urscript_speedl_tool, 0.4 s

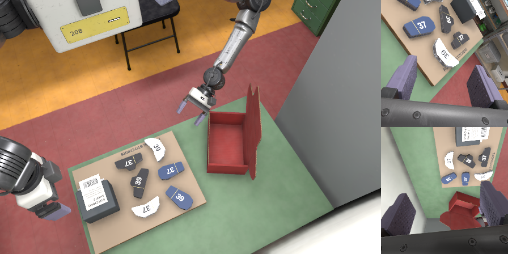R -299 607 155, 8 100 -2, -49 5 87, 94. L -6 935 532, -57 44 -69, -81 -45 38, 74. Base. Camera 1108, 0 89 46, 100 0 0

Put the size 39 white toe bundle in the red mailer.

speedl(in_tool([0.000, 0.000, 0.000, 0.00, 0.00, 0.00]), a=5) # right
rq_move(0) # right
speedl(in_tool([-0.031, 0.040, 0.112, 0.63, 0.12, -0.18]), a=5) # left
rq_move(55) # left
set_base([0.000, 0.000, 0.000])
